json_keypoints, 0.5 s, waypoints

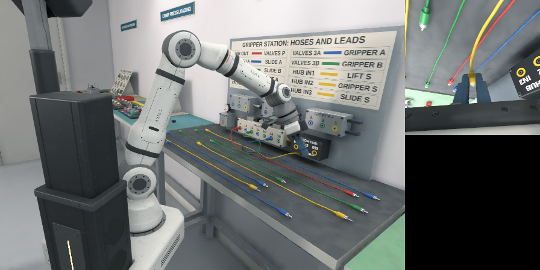R 371 -489 98, 2 -50 -87, 100 0 2, 11. Base. Camera -528 -422 408, 90 32 -30, 34 -94 2
{"arm": {"points": [368.7, -429.0, 201.5, 355.5, -489.1, 97.4, 386.3, -489.1, 98.0]}, "base": [0.0, 0.0, 0.000]}

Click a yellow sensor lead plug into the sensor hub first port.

{"arm": {"points": [386.5, -377.5, 209.4, 409.3, -433.4, 105.2, 426.5, -423.2, 105.4]}}
